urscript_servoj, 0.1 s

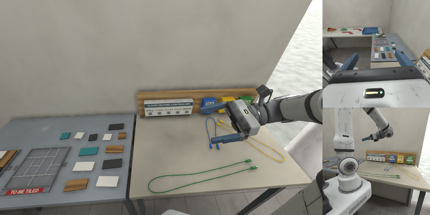R joints 18 0 127 57 107 39, 335 99 393, -28 93 -24, 95 30 7, 110. Torso joints 522. Base. Head 14 40. Camera 5 171 713, 74 19 -64, 24 -97 0
servoj([0.3107, 0.0039, 2.2246, 0.9927, 1.8656, 0.6745])
rq_move(0)
set_torso([0.522])
set_base([0.000, 0.000, 0.0000])
set_head([0.2461, 0.6987])

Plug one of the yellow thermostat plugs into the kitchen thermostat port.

servoj([0.3103, 0.0044, 2.2271, 0.9922, 1.8637, 0.6718])
set_torso([0.496])
set_base([-0.001, 0.000, 0.0000])
